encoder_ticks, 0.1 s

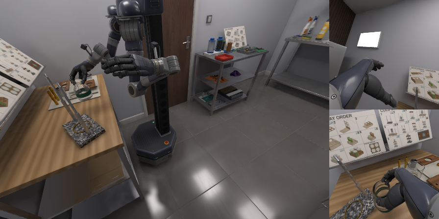R joints 0 31 -68 111 -20 -95 117, 434 86 1067, 41 57 -71, 81 -58 0, 47, tips 16 15 124, 24 78 125, 6 77 125, -10 43 56, -22 42 51. L joints 60 16 52 113 96 -100 -9, 241 476 1221, 92 -28 -26, -38 -63 -68, 96, tips 15 12 123, 21 -106 124, 4 -106 125, -13 -107 122, -28 -104 102. Torso joints 684. Base. Camera 272 955 1385, -32 -71 -62, -89 45 -5
2047,2396,1273,3315,1816,963,3376,47,16,15,124,24,78,125,6,77,125,-10,43,56,-22,42,51,2736,2228,2640,3336,3142,905,1942,96,15,12,123,21,-106,124,4,-106,125,-13,-107,122,-28,-104,102,684,0,0,2048

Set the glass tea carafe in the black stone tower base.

1874,2476,1336,3173,1824,919,3493,32,19,46,117,23,64,123,6,62,121,-10,44,56,-22,42,51,2737,2230,2640,3336,3142,904,1944,96,15,12,123,21,-106,124,4,-106,125,-13,-107,122,-28,-104,102,683,0,0,2048
